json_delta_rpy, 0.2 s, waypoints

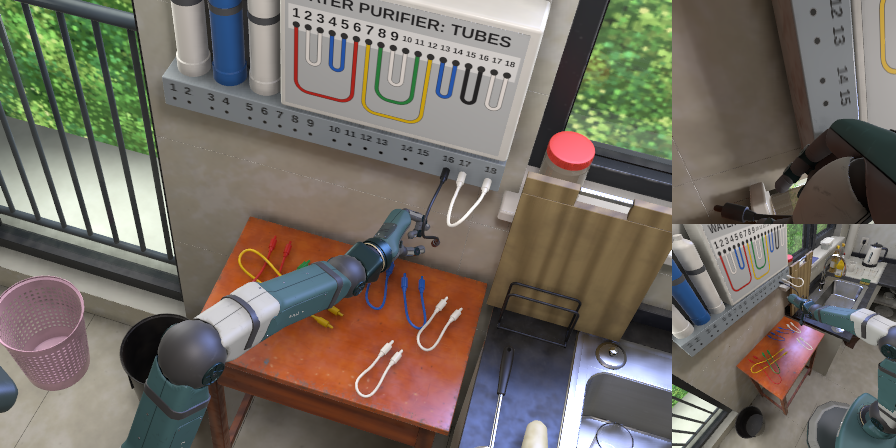R 710 -242 333, 53 -53 -66, 82 15 55, 16, tips 15 25 124, 15 69 125, 6 44 74. Base. Camera -333 -455 1649, 59 22 -78, 40 -91 4

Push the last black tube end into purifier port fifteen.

{"arm": {"position": {"x": 4.6, "y": -2.4, "z": -2.5}, "rotation": {"roll": 1.0, "pitch": 1.4, "yaw": -0.2}, "grip": 0.18, "thumb": {"thumb_x": 0.0, "thumb_y": -0.4, "thumb_z": 0.1}, "index": {"index_x": -0.1, "index_y": 0.4, "index_z": 0.0}, "middle": {"middle_x": -0.5, "middle_y": 0.1, "middle_z": -0.3}}}
